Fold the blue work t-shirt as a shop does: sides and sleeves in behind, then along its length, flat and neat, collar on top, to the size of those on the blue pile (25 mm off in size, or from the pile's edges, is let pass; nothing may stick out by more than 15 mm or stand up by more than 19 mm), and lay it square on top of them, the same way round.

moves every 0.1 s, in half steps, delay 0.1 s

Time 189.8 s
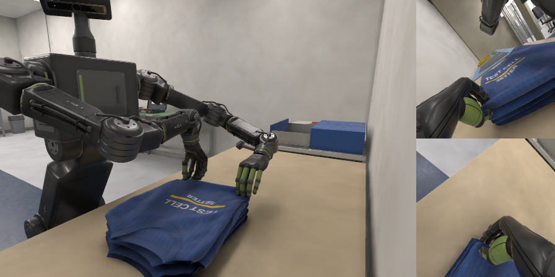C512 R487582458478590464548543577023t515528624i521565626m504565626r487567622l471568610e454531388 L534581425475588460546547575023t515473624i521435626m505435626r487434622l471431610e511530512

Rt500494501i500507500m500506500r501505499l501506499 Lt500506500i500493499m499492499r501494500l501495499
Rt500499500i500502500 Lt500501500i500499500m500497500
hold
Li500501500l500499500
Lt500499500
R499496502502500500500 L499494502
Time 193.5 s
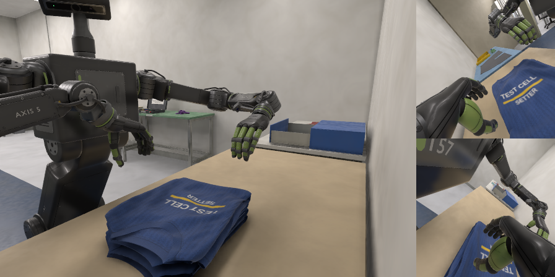C512 R452548410511598518552479583060t515509624i521584625m504584626r488585621l472587609e389520323 L531549418481593469549537579060t515491624i521416625m504416625r488415621l473413609e515514514

R458496438513500493500 L491492488502500500500
R466496447509502494500 L494494491502500500500
R474498461505500497500 L496498493
R481500474503500497500 L497498495502500500500
R490500486
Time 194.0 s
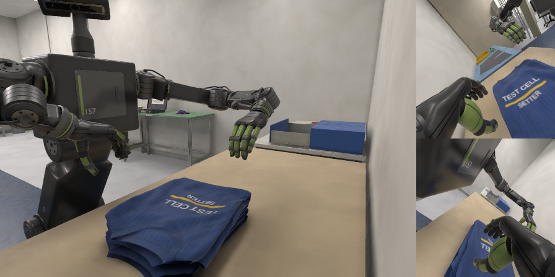C512 R442547395517594528550467580060t515509624i521584625m504584626r488585621l472587609e358509324 L529547415482594470550535580060t515491624i521416625m504416625r488415621l473413609e516514511

R497498497502500500500 L499498502
hold
hold
hold
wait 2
R497500505 L499498502
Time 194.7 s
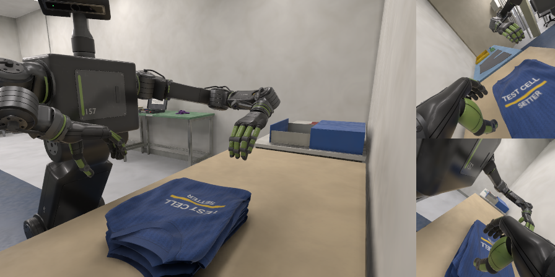C512 R441547393518594529550465579060t515509624i521584625m504584626r488585621l472587609e355507325 L529547415482594471549534580060t515491624i521416625m504416625r488415621l473413609e516513511

hold
R499498502
L499498502
hold
Lt504498501i500496500m500499500
Lt529483499i501484498m500488501r500496501l499499500
Lt550459487i504460488m500464498r499482500l497492498
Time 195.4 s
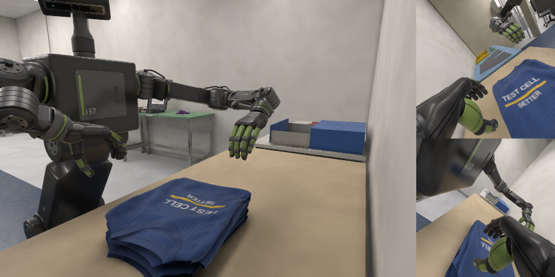C512 R441547393518594529550465579060t515509624i521584625m504584626r488585621l472587609e355507325 L529547415482594471549534580061t524487625i521410625m504413626r488414622l473413609e516513511

Lt549438469i505455480m500450490r497461492l492480491
Lt520429456i504463477m501452481r496455483l490472483
Lt490443462i502480484m501468480r497467483l492475481
Lt483468477i501491491r498484489
Lt487487491i501495495m500492492r499490491
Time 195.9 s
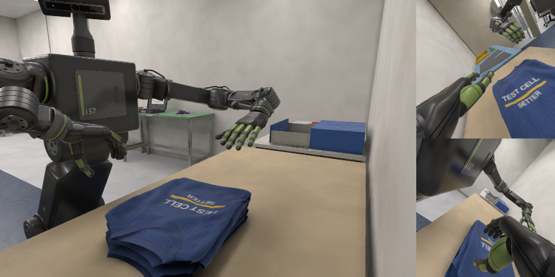C512 R441547393518594529550465579060t515509624i521584625m504584626r488585621l472587609e355507325 L529547415482594471549534580033t565404579i526360600m505352607r484364606l462382591e516513511

Lt494495497r499493493l498497496
Rt504502501i500504500m500501500 Ll499498497
Rt530518499i501519497m500511501r500504501
Rt551542486i503538488m500534499r499518500l497508498 Lt499500501r500499499
Rt549563468i505547477m500552488r497539492l493520491 Lt501501501
